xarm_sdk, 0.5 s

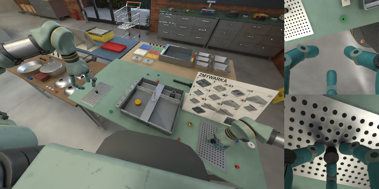R 327 -391 21, 0 0 -100, -87 49 0, 27, tips 0 -22 147, 19 11 147, -19 11 147. L 409 384 289, 0 0 -100, 0 -100 0, 46, tips 0 31 147, 27 -16 147, -27 -15 147. Base. Camera 100 15 661, 62 12 -78, 20 -98 0
right.set_servo_cartesian([327.4, -390.8, 21.1, 179.9, 0.1, -119.6])
right.set_gripper_position(163)
right.move_thumb(0.0, -21.5, 146.5)
right.move_index(18.9, 10.9, 146.7)
right.move_middle(-18.6, 10.6, 146.8)
left.set_servo_cartesian([408.8, 384.3, 289.3, 180.0, 0.1, 0.1])
left.set_gripper_position(275)
left.move_thumb(0.0, 30.7, 146.6)
left.move_index(27.1, -15.8, 146.7)
left.move_middle(-26.8, -15.4, 146.7)
base.move(0.0, 0.0, 0.0)

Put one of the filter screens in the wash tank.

right.set_servo_cartesian([327.5, -391.0, 20.1, 179.9, 0.1, -119.6])
right.set_gripper_position(14)
right.move_thumb(0.0, -11.7, 144.0)
right.move_index(5.4, 3.0, 143.1)
right.move_middle(-7.1, 4.2, 142.9)
left.set_servo_cartesian([409.1, 384.3, 289.3, 180.0, 0.0, 0.1])
left.set_gripper_position(272)
left.move_thumb(0.0, 30.9, 146.7)
left.move_index(26.7, -15.5, 146.1)
left.move_middle(-26.4, -15.1, 146.1)
